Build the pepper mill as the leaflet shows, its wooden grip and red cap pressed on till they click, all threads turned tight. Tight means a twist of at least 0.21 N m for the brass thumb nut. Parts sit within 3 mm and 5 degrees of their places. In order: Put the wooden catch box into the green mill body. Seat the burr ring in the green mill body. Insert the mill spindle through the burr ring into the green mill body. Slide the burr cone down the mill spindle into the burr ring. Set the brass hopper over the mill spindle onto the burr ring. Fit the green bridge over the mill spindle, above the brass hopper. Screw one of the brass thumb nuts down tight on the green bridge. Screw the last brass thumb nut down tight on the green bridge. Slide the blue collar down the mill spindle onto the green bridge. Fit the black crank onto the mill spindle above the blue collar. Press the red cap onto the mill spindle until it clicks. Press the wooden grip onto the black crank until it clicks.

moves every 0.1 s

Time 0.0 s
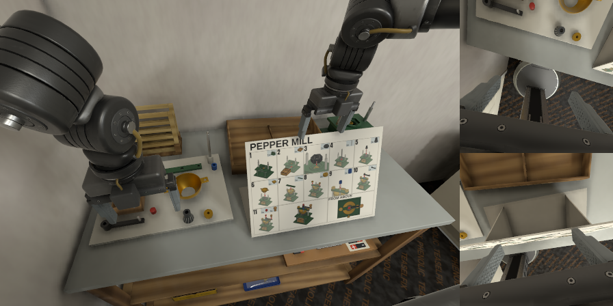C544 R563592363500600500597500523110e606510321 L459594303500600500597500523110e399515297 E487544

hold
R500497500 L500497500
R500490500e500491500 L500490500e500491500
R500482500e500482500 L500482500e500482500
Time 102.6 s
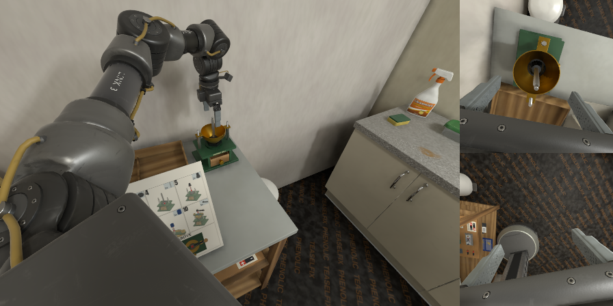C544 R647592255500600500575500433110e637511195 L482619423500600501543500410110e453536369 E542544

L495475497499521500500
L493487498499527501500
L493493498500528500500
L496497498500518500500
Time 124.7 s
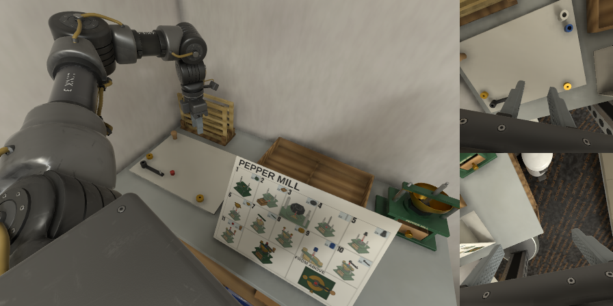C544 R647592255500600500575500433110e637511196 L471618402500600499548500412038e426535364 E542544

hold
R500500500
hold
hold
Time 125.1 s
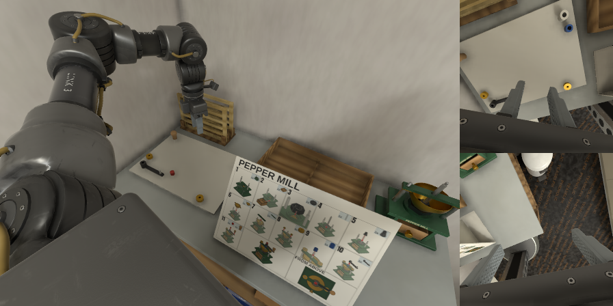C544 R647592255500600500575500433110e637511195 L471618402500600499548500412038e426535364 E542544

L500511490500500500503
L501523479500500500506
L500533470
L500539465500501500500
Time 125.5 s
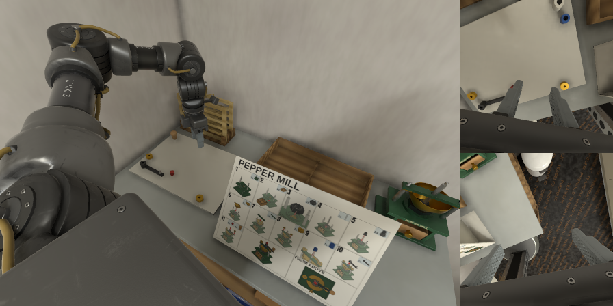C544 R647592255500600500575500433110e637511195 L471629392499600500548500412044e423540364 E542544

L501541463
L501541463500501499500
L501541463
L501541463
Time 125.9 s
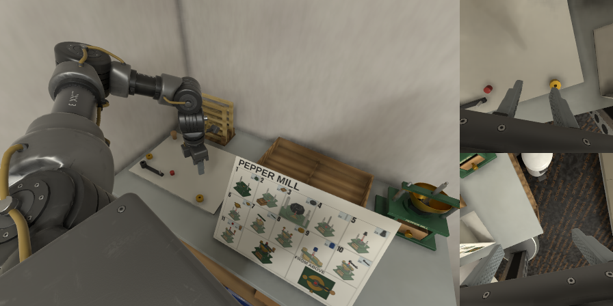C544 R647592255500600500575500433110e637511195 L471647376499600500546500411044e420548364 E542544

L501540464500501499500
Re500500500 L500537466e503523501
L500528474e503521500
L500519483e501514500
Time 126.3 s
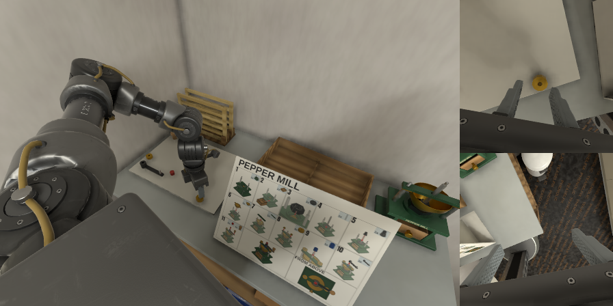C544 R647592255500600500575500433110e637511195 L472662363500600500546500411044e421557364 E542544

L501509492e502507500
Le501502500
hold
hold
L499507499500501500500
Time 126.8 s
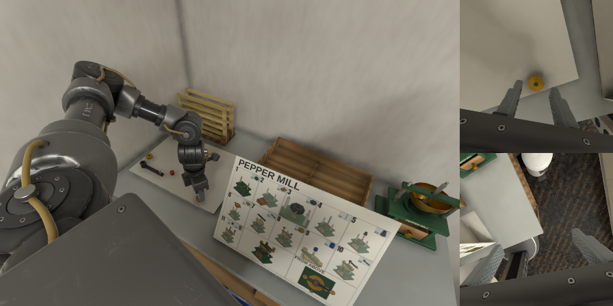C544 R647592255500600500575500433110e637511195 L472663362500600500546500411044e421559364 E542544

L498513499
L499516500
L499515501
L500510500
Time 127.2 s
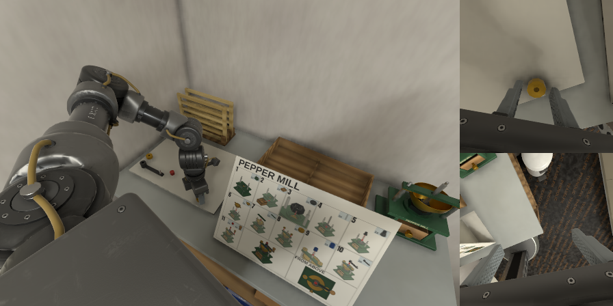C544 R647592255500600500575500433110e637511195 L471669362500600500545500411044e423562364 E542544

L500504499
L500501500
hold
hold
L500500500500500501460
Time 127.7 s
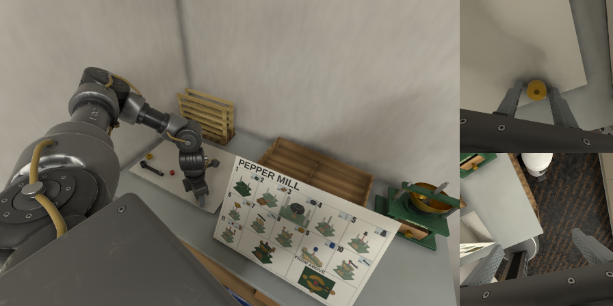C544 R647592255500600500575500433110e637511195 L471670362500600500545500411044e423563365 E542544

L500500500500500501460
L500500500500500500460
hold
L500499499500500500470
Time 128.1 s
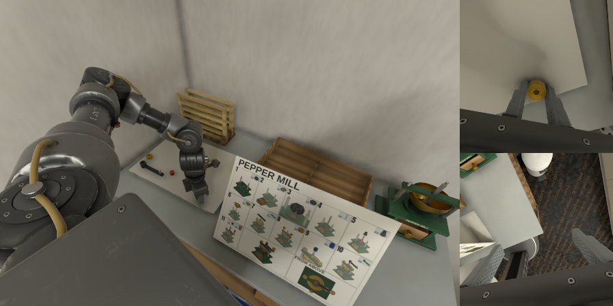C544 R647592255500600500575500433110e637511195 L471670362500600500545500411029e423563365 E542544

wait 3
L500500500
hold
L500500500
hold
hold
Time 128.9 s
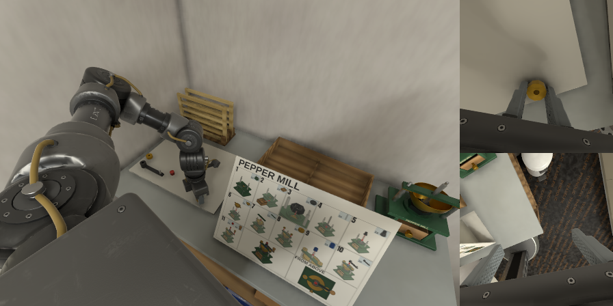C544 R647592255500600500575500433110e637511195 L471670362499600500545500411029e424563365 E542544

L499482505500497500500
L498464512500493500500
L496456522500487500500
L495456530500482500500
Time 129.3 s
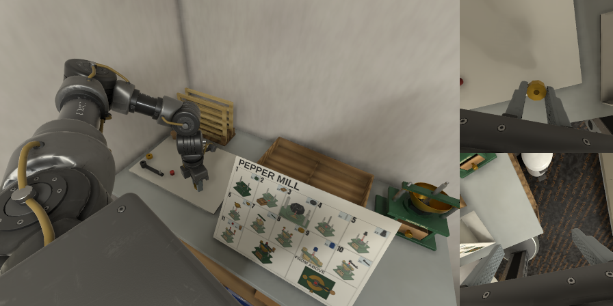C544 R647592255500600500575500433110e637511196 L470656369500600500557500418029e419557363 E542544

L495456534500480500500
L495457534500480501500
L495457534500480501500e498481499
L495459531500481500500e500479499
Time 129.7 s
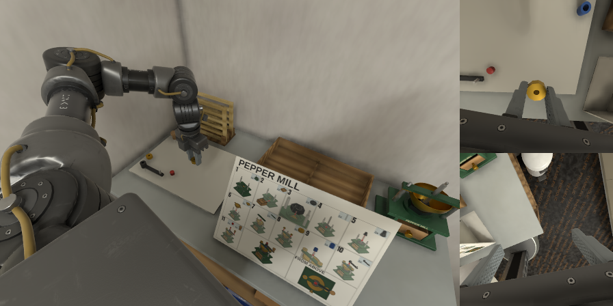C544 R647592255500600500575500433110e637511195 L468637384500600500579500439029e415550362 E542544

L496467525500485500500e503482500
L497477517500489501500e505486501
L498488509e505490501
hold
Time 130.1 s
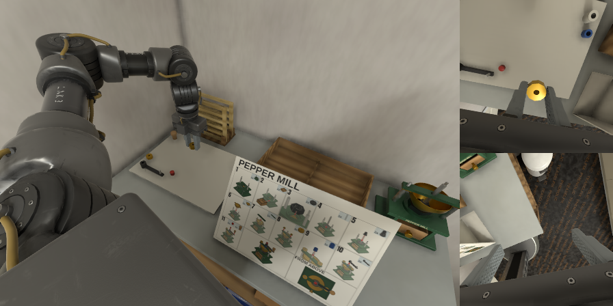C544 R647592255500600500575500433110e637511195 L467628390499600499587500450029e417543362 E542544

hold
L500500500
hold
B500500495
B500500487
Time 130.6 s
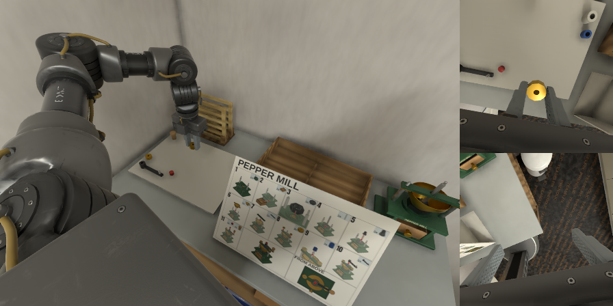C544 R647592255500600500575500433110e637511196 L467629390500600499586500450029e416543361 E542544

B500500476
R501500498 L502499499 B500500467
B500500458
B500500451
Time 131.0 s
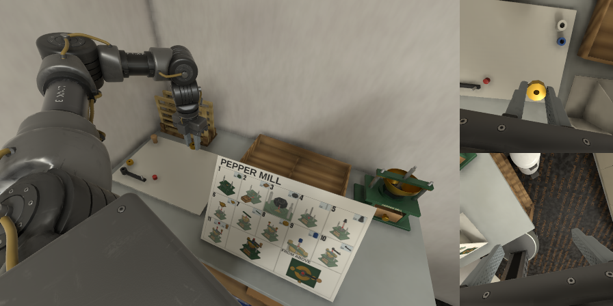C544 R647592255500600500575500433110e637511195 L467629390500600499586500450029e417543362 E542544

B500500443
R500500499 L501500500 B500500437
B500500432
R501500498 B500500427
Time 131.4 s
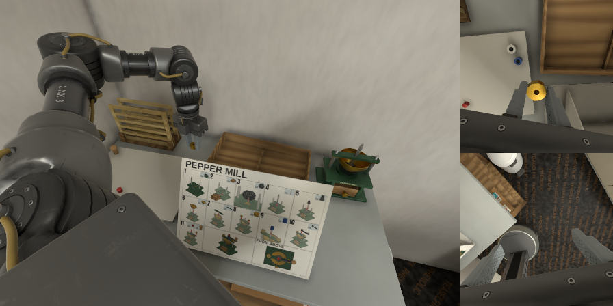C544 R647592254500600500575500433110e638511199 L467629390500600499586500450029e413543360 E542544

B500500423
B500500421
L500499499 B500500420
B500500420
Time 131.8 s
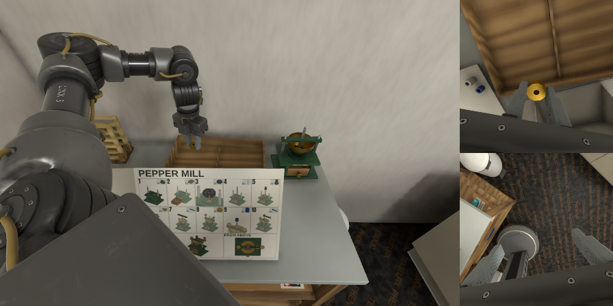C544 R647592254500600500575500433110e638511199 L467629390499600499586500450029e413543360 E542544

B500500420
B500500423
B500500428
B500500431
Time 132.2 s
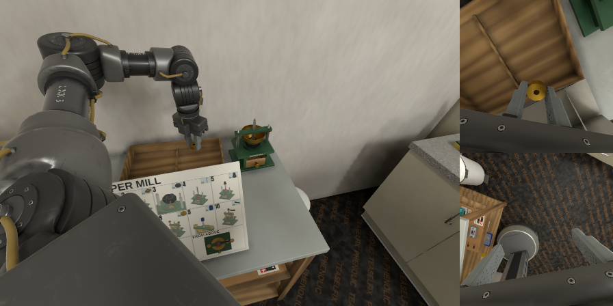C544 R647592254500600500575500433110e637511195 L467629390499600499586500450029e417543362 E542544

R499500500 B500500437
B500500444
B500500451
L499500500 B500500460
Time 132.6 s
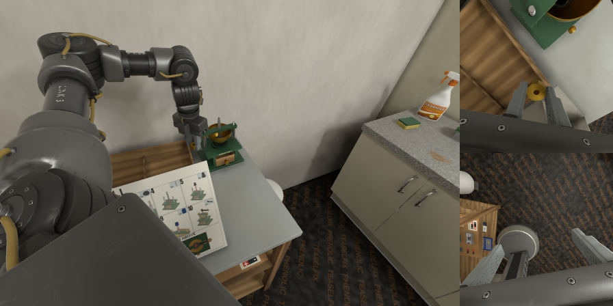C544 R647592254500600500575500433110e637511197 L467629390499600500586500450029e415543361 E542544

R499499501 L498500500 B500500468
B500500477
B500500486
R499500502 L498500500
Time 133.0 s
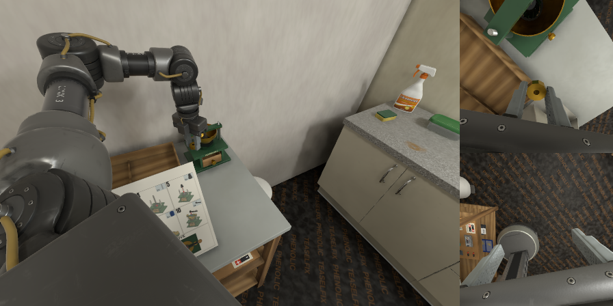C544 R647592255500600500575500433110e637511195 L467629390499600500586500450029e417543362 E542544

hold
hold
L500499500
hold
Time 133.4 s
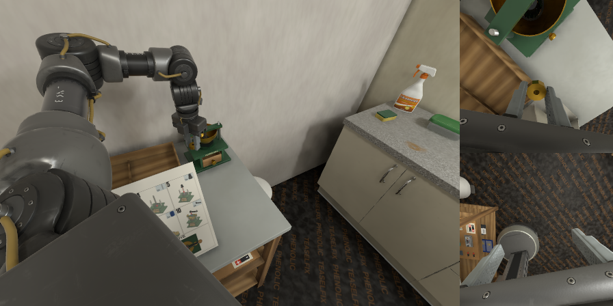C544 R647592255500600500575500433110e637511195 L467629390500600499586500450029e417543362 E542544

hold
hold
hold
L496497511500493500500
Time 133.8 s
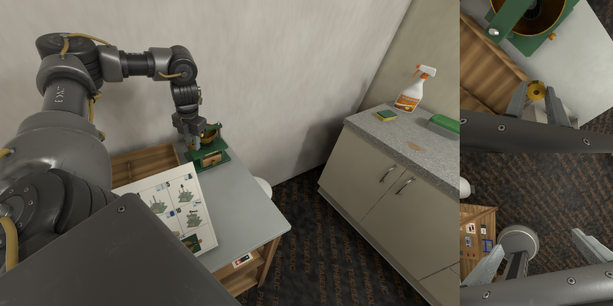C544 R647592255500600500575500433110e637511195 L466628391500600499587500451029e417543362 E542544

L493493522500485500500
L491491530500480500500
L490491533501478500500e511490503
L489490534501478500500e514489504
